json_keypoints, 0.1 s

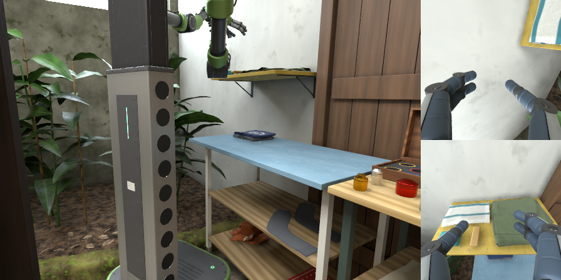R 595 20 1416, 83 -29 -47, -34 -94 0, 79, tips 0 -49 145, 12 47 146, -12 48 146. L 897 305 1461, 79 -29 -53, -50 19 -85, 50, tips 0 34 145, 12 -33 147, -12 -33 146. Base. Camera -712 -794 1073, 78 60 -18, 61 -79 0
{"right": {"points": [495.5, 55.3, 1472.3, 612.1, 66.6, 1416.2, 578.8, -26.8, 1415.8], "thumb": [0.0, -48.6, 145.3], "index": [11.5, 47.4, 146.4], "middle": [-11.5, 47.9, 146.3]}, "left": {"points": [801.5, 339.9, 1524.8, 879.2, 311.1, 1431.2, 914.3, 298.0, 1490.7], "thumb": [0.0, 34.3, 145.3], "index": [11.5, -33.2, 146.6], "middle": [-11.5, -33.2, 146.4]}, "base": [0.0, 0.0, 0.000]}

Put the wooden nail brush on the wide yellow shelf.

{"right": {"points": [484.2, 49.2, 1474.7, 604.3, 59.5, 1425.9, 570.7, -34.8, 1426.0], "thumb": [0.0, -49.6, 145.2], "index": [11.5, 48.5, 146.3], "middle": [-11.5, 48.3, 146.3]}, "left": {"points": [801.9, 339.8, 1524.8, 879.7, 311.1, 1431.2, 914.7, 298.0, 1490.7], "thumb": [0.0, 34.2, 145.3], "index": [11.5, -33.1, 146.7], "middle": [-11.5, -33.1, 146.4]}}
